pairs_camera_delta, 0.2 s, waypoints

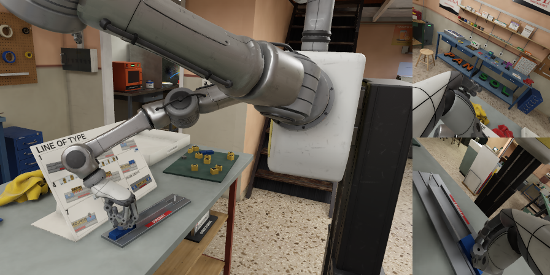R -252 254 883, -4 96 28, 100 6 -6, 18, tips 16 33 134, 25 69 135, 6 66 134, -11 43 67. L -268 -280 775, -21 32 93, 95 -15 26, 104, tips 9 10 133, 25 -112 135, 6 -113 135, -11 -113 131. Base. Camera 542, 4 -96 -27

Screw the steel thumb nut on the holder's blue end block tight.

R: position x=+1 y=+0 z=+1 rotation rx=-0.4 ry=+9.6 rz=+2.6 grip=-15 thumb thumb_x=+1 thumb_y=+17 thumb_z=-6 index index_x=-1 index_y=-8 index_z=-2 middle middle_x=+0 middle_y=-4 middle_z=-2 ring ring_x=+0 ring_y=+1 ring_z=-3 | L: position x=+0 y=+0 z=+0 | base forward=+0 left=+0 turn_left=+0.0
